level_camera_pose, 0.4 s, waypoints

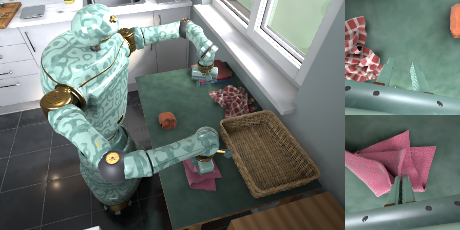R 95 790 459, -2 100 9, 20 10 -98, 3. L 133 708 838, 0 100 1, -98 -1 18, 36. Base. Camera 840, -1 72 69, 100 2 0
R524697365498600509520510402003 L533677460500600501402499518036 B500500500

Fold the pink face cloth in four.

R521682382499600506520506402005
